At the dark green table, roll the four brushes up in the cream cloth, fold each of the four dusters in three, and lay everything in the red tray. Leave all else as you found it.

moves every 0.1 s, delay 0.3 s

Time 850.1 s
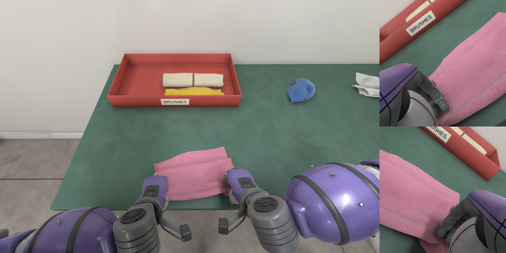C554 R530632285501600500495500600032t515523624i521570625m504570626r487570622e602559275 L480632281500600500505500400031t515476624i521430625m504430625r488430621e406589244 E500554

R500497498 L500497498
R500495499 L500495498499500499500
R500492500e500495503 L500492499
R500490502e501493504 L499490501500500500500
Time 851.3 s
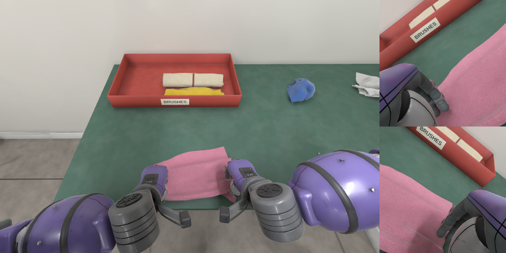C554 R530625292501600500495500600032t515523624i521570625m504570626r487570622e603554277 L479625288500600500505500400031t515476624i521430625m504430625r487430621e407589249 E500554

R500507509 L500507511
R500507504 L500507505
hold
hold
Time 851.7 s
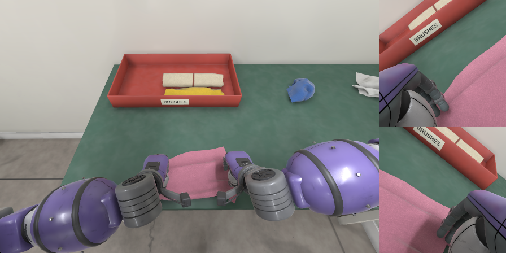C554 R530627297501600500495500600032t515523624i521570625m504570626r487570622e602552279 L479627295500600500505500400031t515476624i521430625m504430625r487430621e407588252 E500554

R500500500
hold
L499501500
R499501501 L498502500500499500500
R497503502500499501500 L497502499
R496505503500498501500 L497504499500498500500
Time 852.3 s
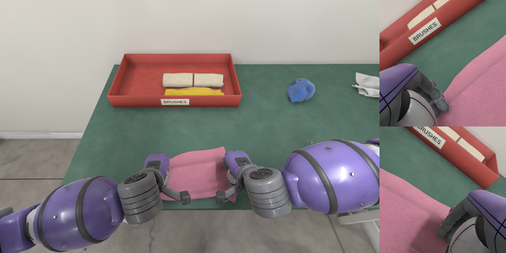C554 R530628298501600500495500600032t515523624i521570625m504570626r487570622e602553279 L479628296500600500505500400031t515476624i521430625m504430625r487430621e407588252 E500554

R497506503500497500500 L497506499500497500500
R498506502 L498506499
R499506502 L498506499
R499505502 L499505499
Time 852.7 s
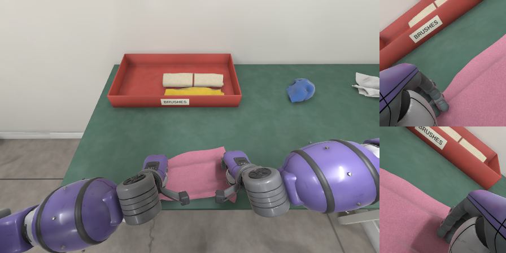C554 R529629299500600500493500600032t515523624i521570625m504570626r487570622e601553279 L478629295500600500506500400031t515476624i521430625m504430625r487430621e406588252 E500554

R499504501 L500504499
L500502500
hold
hold
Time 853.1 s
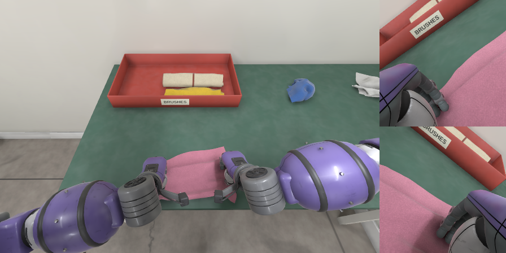C554 R528632299500600500491500600032t515523624i521570625m504570626r487570622e601554280 L478632295500600500508500400031t515476624i521430625m504430625r487430621e406588250 E500554

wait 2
R501502500 L500502500
R501503500 L500503500
R500503500 L500503500
R500503500 L500504499
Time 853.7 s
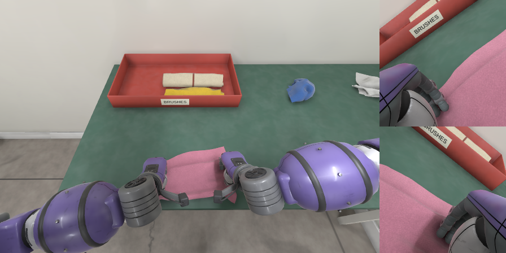C554 R528632299500600500491500600032t515523624i521570625m504570626r487570622e600555279 L478632295500600500508500400031t515476624i521430625m504430625r487430621e406588250 E500554

R500503500 L500503499
Li501499500
Lm500499501
Ri500501501
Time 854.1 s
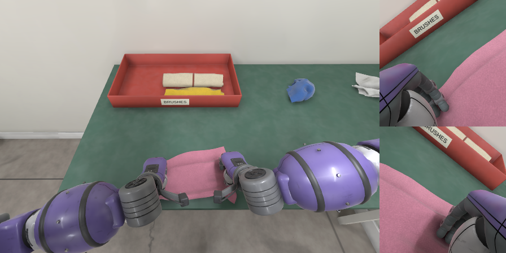C554 R528633300500600501491499600031t515523624i521569625m504570625r487570622e600555279 L478633295500600500508500400030t515476624i521431625m504431625r487430621e406588250 E500554

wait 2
Ri500502500 Lm500498501
Rt500504500i500495500m500496500r500495500 Lt500495500i500504500m500504501r500505500
hold
Ri500495500m500496500r500495500 Lt500495500i500505500m500504500r500505500
Rt500503501i500494500m500496501r500495500 Lt500495500i500504500m500505500r500505500
Rt500503501i500494500m500496501r500495500 Li500504500r500505500
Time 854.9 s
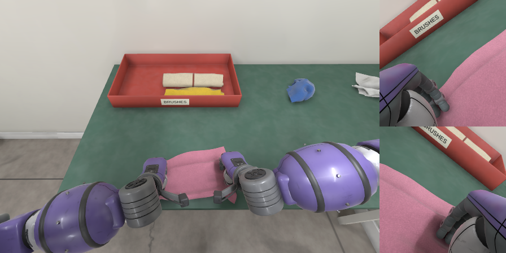C554 R528633300500600501491499600025t515526624i521566626m504566625r487566622e600555279 L478633295500600501508501400024t515473624i521433625m504434625r487433622e406588250 E500554

Rt500504500i500494500m500495500r500495500 Lt500495500i500505500m500504501r500505500
Rt500506500i500494500m500495500r500495500 Lt500495499i500504500m500504500r500505500
Rt500506500i500494500m500495500r500495500 Lt500494499i500505500m500504500r500505500
Rt500505500i500494500m500495500r500495500 Lt500494500i500505500m500504500r500505500
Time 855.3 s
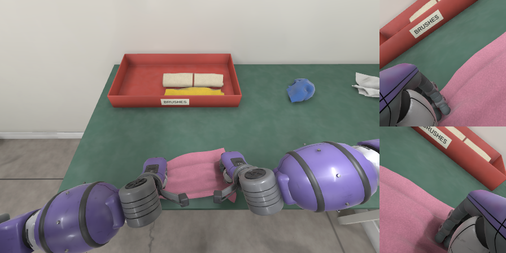C554 R528633300500600501491499600016t515529625i521560626m504561625r487560622e600555279 L478633295500600500508500400016t515469625i521438625m504438625r487439622e406588250 E500554

Rt500506499i500494499m500495500r500495500 Li500505500m500504501r500505500
Rt500506500i500494499m500495500r500495500 Lt500494500i500505500m500504501r500505500
Rt500505500i500495499m500495500r500494500 Lt500492499i500506500m500505500r500505500
Rt500506500i500495499m500496500r500495500 Lt500491499i500506500m500505500r500505500
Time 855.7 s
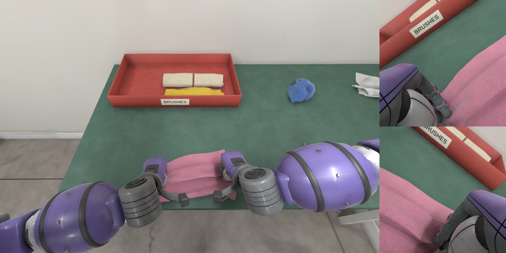C554 R528633300500600501491499600002t515536625i521552626m504554625r487554622e600555279 L478633295500600500508500400007t515465625i521444626m504443625r487446622e406588250 E500554

Ri500498499m500495500 Lt500495499i500507499m500506500r500504500
Rt501517494i499489496m500496498 L500503499i500503499m500506499
Rt503532485i498481491m501492495 Lt500486496i499508497m500503498
Rt506542476i497474487m501489493 L500503499t502470489i498516494m500506496
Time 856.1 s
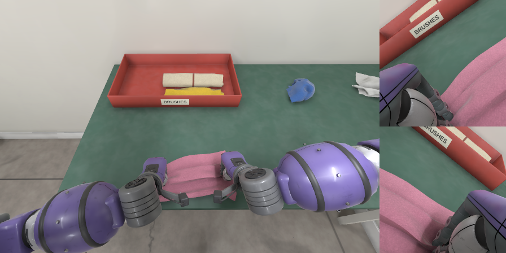C554 R528633300500600500491500600000t515538626i521551626m504551626r487548622e600555279 L478633295500600500508500400002t515464626i521447626m504446626r487451622e406588250 E500554

Lt504458479i497524489m501510494
Lt505457476i496525487m501511493
Lm501511494
Li496524487
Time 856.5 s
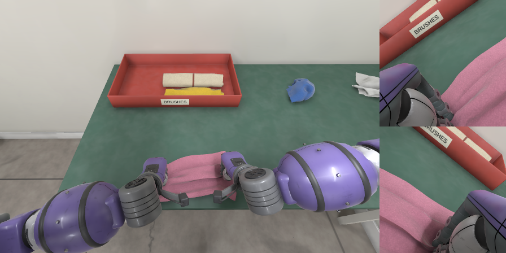C554 R528633300500600500491500600000t514540625i521551626m502550625r487547622e600555280 L478632295500600500508500400000t516461625i524449626m504448625r487453622e406588250 E500554

Lt507463478
R501503500
hold
L500503500i496523488
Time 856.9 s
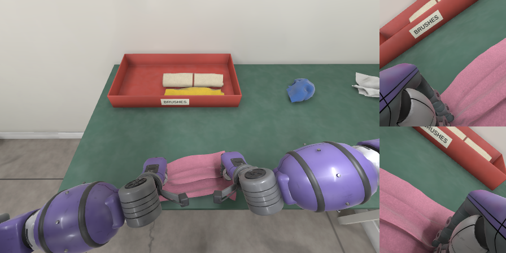C554 R528633300500600500491500600000t514541625i521550626m502549625r487547622e600555279 L478633295500600500508500400000t513456624i522451625m506447625r487453622e406588250 E500554

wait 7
R501496501500501500500 L499497502
R501487503 L499489504
R500477507500502500500 L499479509500501500500
R500470509 L500471512500502501500
R500469513500502500500e503480507 L500470516
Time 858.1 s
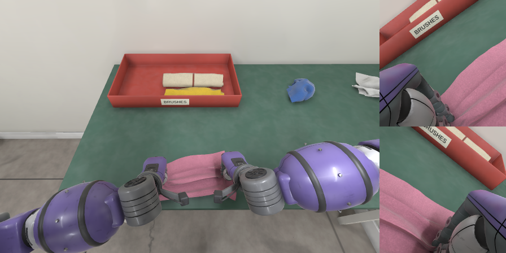C554 R528631300500600500492500600000t514541625i521550626m502549625r487547622e601554279 L477631296500600500508500400000t513456624i522451625m506447625r487453622e406588251 E500554

R500471516 L500471519500502500500
R500473519499502500500 L500473522e502491521
R500474520 L500474522500501500500e503489522
R500475520500501500500 L500475522500501500500
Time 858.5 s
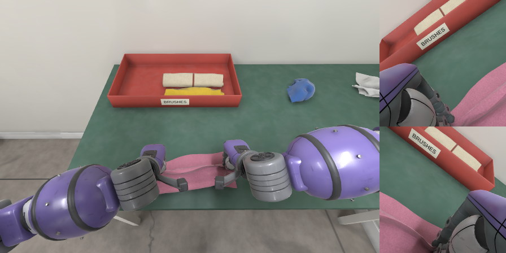C554 R528620304500600500495500600000t514541624i521550626m502549625r487547622e602549280 L477620301500600500506500400000t513456624i522452625m506447625r487453622e407586255 E500554

R500475520500501500500 L500475522500502500500
R500474519500502499500 L500474522
R500473520 L500473523
R500473520500501500500 L500473523500501500500
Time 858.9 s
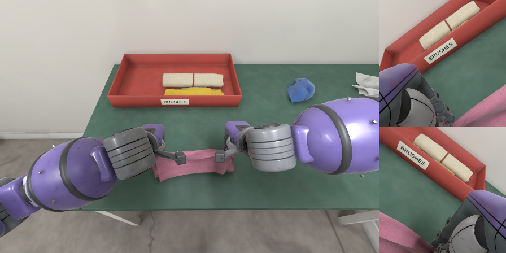C554 R529608313499600500497500600000t514541624i521550626m502549625r487547622e603539283 L477608311500600500504500400000t513456624i522452625m506447625r487453622e409582266 E500554

R500474520500501500500e500483503 L500474521500502500500
R500474520501501500500e498482504 L500474521
R500474519500501500500 L500473522500501500500
R500473520500502500500 L500473523
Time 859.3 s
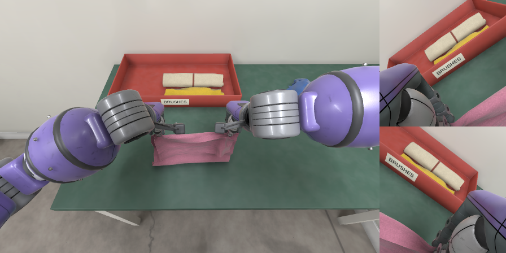C554 R529596322500600500499500600000t514541624i521550626m502549625r487547622e602533284 L477597321500600500502500400000t513456624i522452625m506447625r487453622e411578274 E500554

R500473521 L500473522501501500500
R500474521 L500474521
R500473521 L499473522e505480518
R500473520 L500474521e501473519
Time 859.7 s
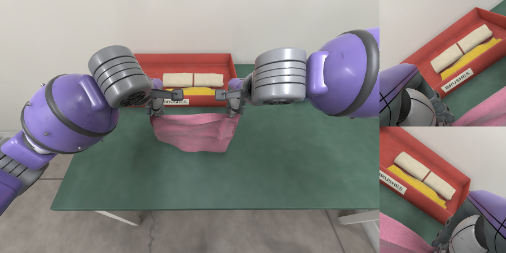C554 R529585330500600500501500600000t514541624i521550626m502549625r487547622e601526285 L478585330500600500500500400000t513456624i522452625m506447625r487453622e415572282 E500554

R500473521 L500473522e500470519
R500474521 L500473521e499468517
R500474521 L500474521e501471515
R500475520 L499475519
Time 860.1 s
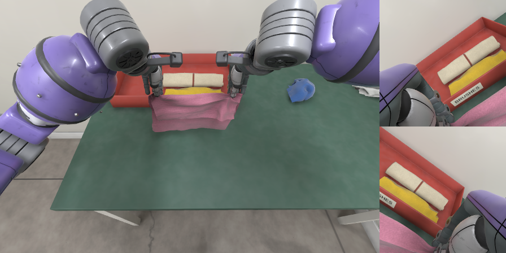C554 R529574338500600499501501600000t514541624i521550626m502549625r487547622e600521287 L477574339500600500500500400000t513456624i522452625m506447625r487453622e416562290 E500554

R500478518 L500478517
R500483514 L500483513
R500489509e497492501 L500489509
R501495504 L500495504
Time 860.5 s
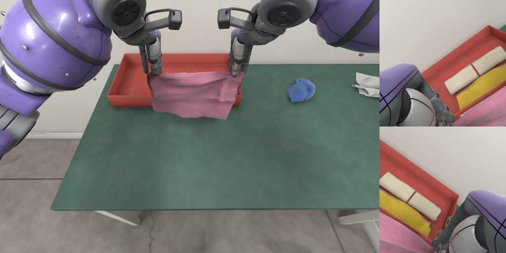C554 R529563347500600499501501600000t514541624i521550626m502549625r487547622e597516288 L477564347500600500500500400000t513456624i522452625m506447625r487453622e417553295 E500554

R500498501
hold
hold
hold
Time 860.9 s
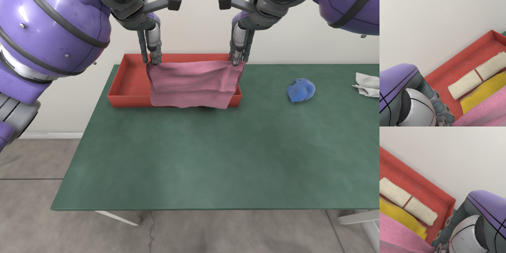C554 R529561349500600500501500600000t514541624i521550626m502549625r487547622e596514289 L477561349500600500500500400000t513456624i522452625m506447625r487453622e419551296 E500554

hold
hold
hold
hold
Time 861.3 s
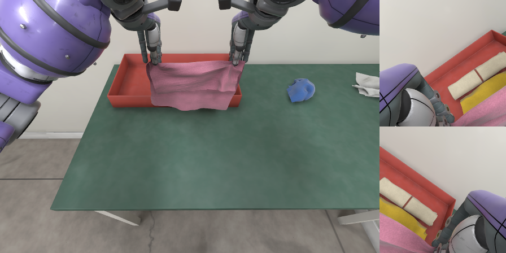C554 R529561349500600500501500600000t514541624i521550626m502549625r487547622e596514289 L477561349500600500500500400000t513456624i522452625m506447625r487453622e419551296 E500554

hold
hold
hold
B503500500
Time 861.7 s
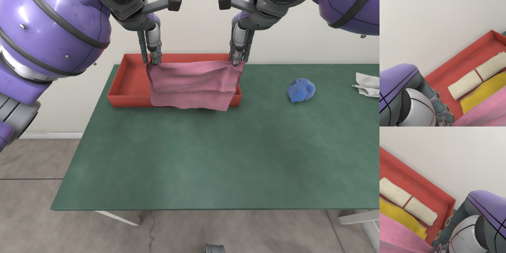C554 R529561349500600500501500600000t514541624i521550626m502549625r487547622e596514289 L477561349500600500500500400000t513456624i522452625m506447625r487453622e419551296 E500554

B513499500
B528499500
L500502504499500501500 B544498500
B554498499
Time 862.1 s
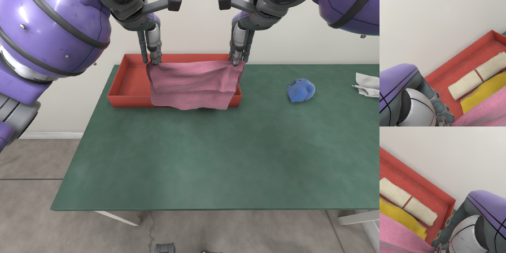C554 R529560349500600500501500600000t514541624i521550626m502549625r487547622e596515289 L477561349500600501500501400000t513456624i522452625m506447625r487453622e419551296 E500554

L500502505 B556498499
B552498500
B540498500
B523499500
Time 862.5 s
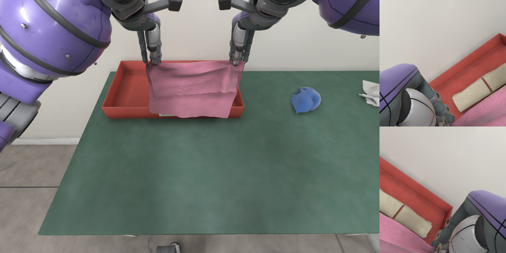C554 R529561349500600500501500600000t514541624i521550626m502549625r487547622e596514285 L477561349499600500500500400000t513456624i522452625m506447625r487453622e419551293 E500554

hold
hold
hold
hold
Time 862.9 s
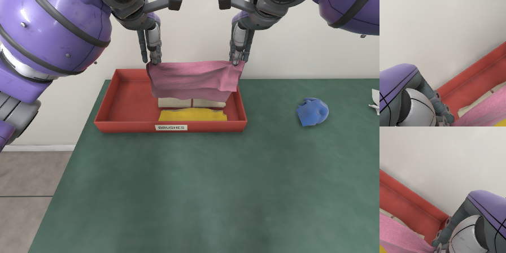C554 R529561349500600499501501600000t514541624i521550626m502549625r487547622e596514287 L477561349499600499500499400000t513456624i522452625m506447625r487453622e419550295 E500554

hold
hold
hold
hold
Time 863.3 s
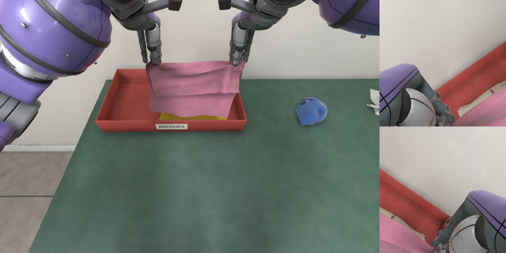C554 R529561349500600500501500600000t514541624i521550626m502549625r487547622e596514289 L477561349499600500500500400000t513456624i522452625m506447625r487453622e419551296 E500554

hold
hold
hold
hold
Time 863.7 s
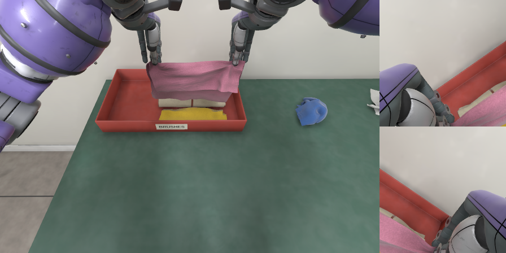C554 R529561349500600500501500600000t514541624i521550626m502549625r487547622e596515289 L477561349499600500500500400000t513456624i522452625m506447625r487453622e419551297 E500554

hold
hold
hold
hold
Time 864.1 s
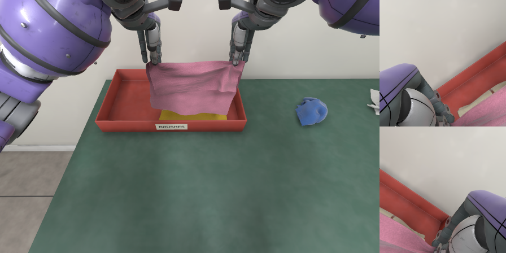C554 R529561349500600500501500600000t514541624i521550626m502549625r487547622e596514289 L477561349499600500500500400000t513456624i522452625m506447625r487453622e419551297 E500554

hold
hold
hold
hold
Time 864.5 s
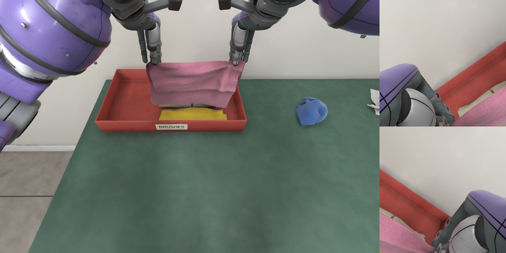C554 R529561349500600500501500600000t514541624i521550626m502549625r487547622e596514289 L477561349499600500500500400000t513456624i522452625m506447625r487453622e419551296 E500554

hold
hold
hold
hold
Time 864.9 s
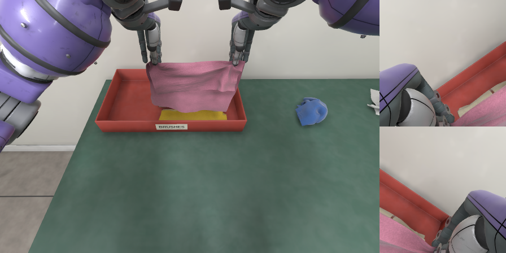C554 R529561349500600500501500600000t514541624i521550626m502549625r487547622e596514289 L477561349499600500500500400000t513456624i522452625m506447625r487453622e419551296 E500554

hold
hold
hold
hold
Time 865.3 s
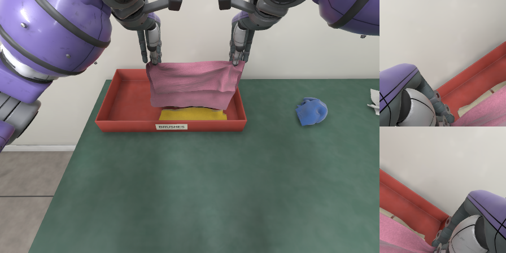C554 R529561349500600500501500600000t514541624i521550626m502549625r487547622e596514289 L477561349499600500500500400000t513456624i522452625m506447625r487453622e419551296 E500554

hold
hold
hold
hold
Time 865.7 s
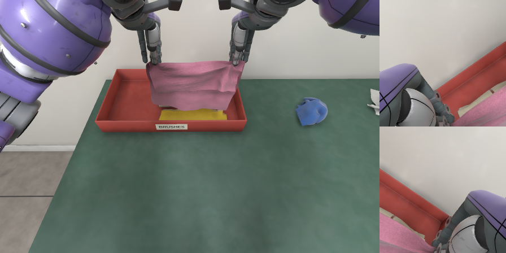C554 R529561349500600500501500600000t514541624i521550626m502549625r487547622e596514289 L477561349499600500500500400000t513456624i522452625m506447625r487453622e419551296 E500554

hold
hold
hold
hold
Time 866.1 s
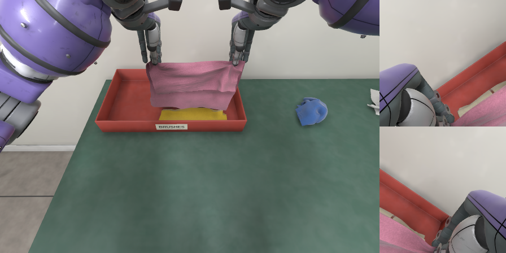C554 R529561349500600500501500600000t514541624i521550626m502549625r487547622e596514289 L477561349499600500500500400000t513456624i522452625m506447625r487453622e419551296 E500554

hold
hold
hold
R500500505501500500500 L500500505501500500500
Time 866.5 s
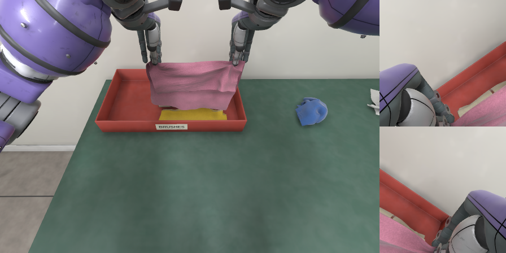C554 R529561349500600500501500600000t514541624i521550626m502549625r487547622e596514289 L477561349499600500500500400000t513456624i522452625m506447625r487453622e419551296 E500554

R500500511502500500500 L501500511502500500500
R501500517503500500500 L501500517503500500500
R501501521504500500500 L501501521504500500500
R501501523504500500500 L501501523504500500500
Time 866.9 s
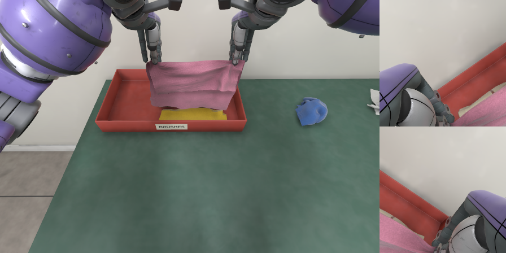C554 R529561351500600501501499600000t514541624i521550626m502549625r487547622e595515290 L477561352499600501500501400000t513456624i522452625m506447625r487453622e419551297 E500554

R501501523504499500500 L502501522504500500500
R501501524505499500500 L502501523505500500500
R501502523505500500500 L501501523505500500500
R500502523505500500500e493501505 L501501523504500500500
